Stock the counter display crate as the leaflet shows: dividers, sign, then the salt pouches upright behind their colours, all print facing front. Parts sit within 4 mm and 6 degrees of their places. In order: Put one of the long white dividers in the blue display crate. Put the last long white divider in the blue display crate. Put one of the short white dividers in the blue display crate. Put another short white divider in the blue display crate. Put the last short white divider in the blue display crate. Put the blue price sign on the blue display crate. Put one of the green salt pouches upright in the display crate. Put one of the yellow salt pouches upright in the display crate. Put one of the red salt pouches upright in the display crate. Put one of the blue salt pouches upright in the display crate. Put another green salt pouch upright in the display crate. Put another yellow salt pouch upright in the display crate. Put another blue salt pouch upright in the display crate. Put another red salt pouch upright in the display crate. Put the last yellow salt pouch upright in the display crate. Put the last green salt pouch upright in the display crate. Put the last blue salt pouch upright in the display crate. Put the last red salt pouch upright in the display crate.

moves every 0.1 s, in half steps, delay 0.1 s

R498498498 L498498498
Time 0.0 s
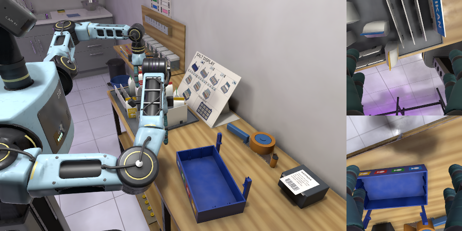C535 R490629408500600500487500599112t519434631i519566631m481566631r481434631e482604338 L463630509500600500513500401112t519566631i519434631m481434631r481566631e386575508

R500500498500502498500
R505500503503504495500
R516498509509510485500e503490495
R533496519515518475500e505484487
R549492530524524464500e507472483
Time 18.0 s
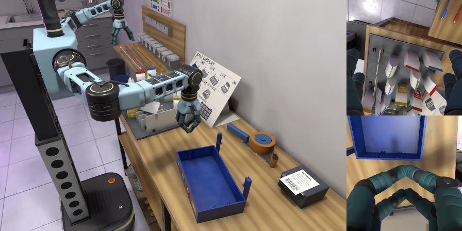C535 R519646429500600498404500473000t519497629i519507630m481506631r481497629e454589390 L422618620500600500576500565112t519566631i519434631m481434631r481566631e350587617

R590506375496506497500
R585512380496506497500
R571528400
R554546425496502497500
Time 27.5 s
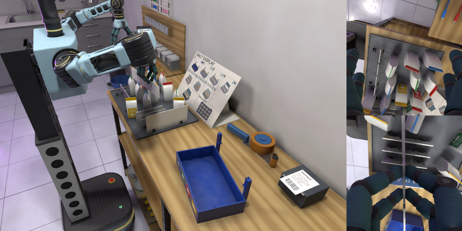C535 R471632509499600499582501558000t519494629i519506631m481506630r481494631e475568433 L422618620500600500576500565112t519566631i519434631m481434631r481566631e350588617

hold
hold
R498498498
hold
R498498500
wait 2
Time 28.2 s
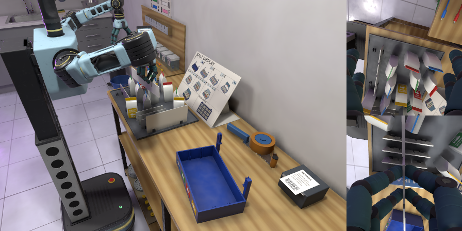C535 R471632509499600499582501558000t519494629i519506631m481506630r481494631e475568434 L422618620500600500576500565112t519566631i519434631m481434631r481566631e350588617

hold
R507500483502516500500e497498485
R520502463502534500500e493498466
R542506431502566500500e487506434
R562508402502594500500e477514410
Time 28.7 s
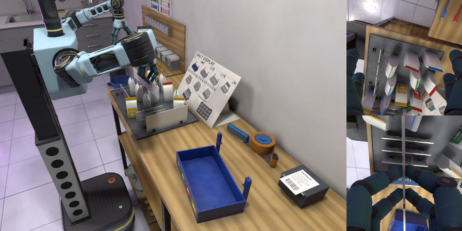C535 R473632506499600499588501547000t519494629i519506631m481506630r481494631e474568428 L422618620500600500576500565112t519566631i519434631m481434631r481566631e350588617

R577510383502614500500
R580510373502624500500
R581512371500628500500
R581512369500630500500
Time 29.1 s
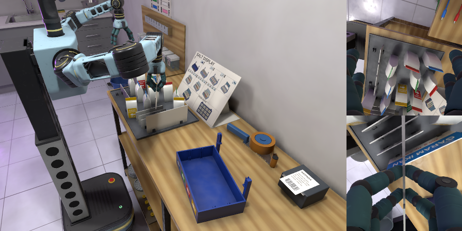C535 R487634487498600502598502481000t519494629i519506631m481506630r481494631e468573409 L422618620500600500576500565112t519566631i519434631m481434631r481566631e350588617

R583512370498630500500e456534426
R583512370498628500500e457530438
R583512370498628500500t500520488
R583512370498628498500
